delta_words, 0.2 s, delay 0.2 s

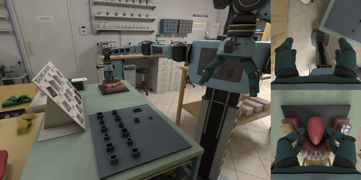R -209 342 1055, 0 100 0, -39 0 92, 55, tips 19 -36 131, 19 36 131, -19 36 131, -19 -35 131. L 275 138 393, 0 100 0, -69 0 72, 112, tips 19 66 131, 19 -66 131, -19 -66 131, -19 66 131. Base. Camera 418, 0 37 93, 100 0 0

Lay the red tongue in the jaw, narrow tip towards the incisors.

R right 8 up 85 away 3 tipaway 0 close 1t500500500i500500500m500500500r500500500 L right 0 tipaway 0 B500500500
